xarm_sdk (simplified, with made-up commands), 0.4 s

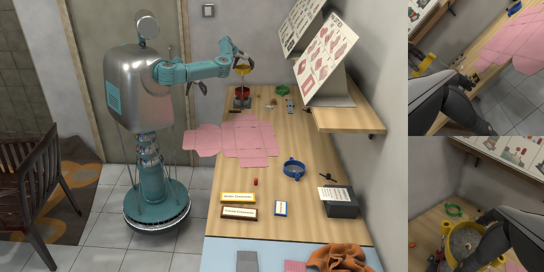R 682 -133 256, 22 21 -95, 72 -70 2, 96, tips 16 -12 123, 21 101 125, 5 100 125. L 372 -30 135, 3 -2 -100, -71 71 -4, 96, tips 15 12 123, 21 -106 124, 4 -106 125. Base. Camera -705 -1569 988, 50 69 -53, 79 -61 -5
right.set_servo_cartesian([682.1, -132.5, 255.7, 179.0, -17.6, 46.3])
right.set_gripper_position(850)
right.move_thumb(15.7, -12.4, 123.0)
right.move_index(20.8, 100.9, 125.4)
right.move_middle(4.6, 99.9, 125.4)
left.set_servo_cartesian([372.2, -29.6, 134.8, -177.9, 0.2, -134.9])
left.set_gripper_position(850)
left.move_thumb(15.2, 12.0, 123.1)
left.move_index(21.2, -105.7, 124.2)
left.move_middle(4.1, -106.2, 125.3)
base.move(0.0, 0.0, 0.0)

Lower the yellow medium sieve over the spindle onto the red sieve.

right.set_servo_cartesian([681.9, -132.5, 246.2, 179.0, -17.6, 46.3])
right.set_gripper_position(733)
right.move_thumb(16.1, 4.1, 126.7)
right.move_index(20.6, 90.1, 127.8)
right.move_middle(5.8, 94.3, 125.7)
